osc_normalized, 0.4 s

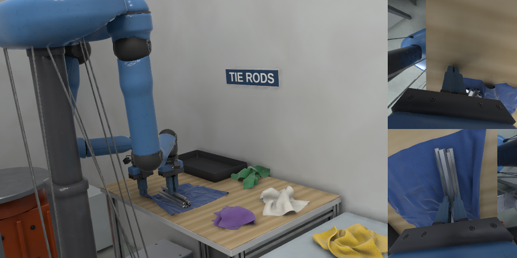R 327 24 906, 0 0 -100, -100 10 0, 13. L 268 168 881, 0 0 -100, 100 -2 0, 2. Base. Camera -632 -1452 1544, 58 78 -22, 79 -61 -9

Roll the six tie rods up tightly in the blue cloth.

[0.002, 0.001, -0.032, 0.000, 0.000, 0.000, 0.83, 0.000, 0.000, 0.000, 0.000, 0.000, 0.000, 0.92, 0.000, 0.000, 0.000]
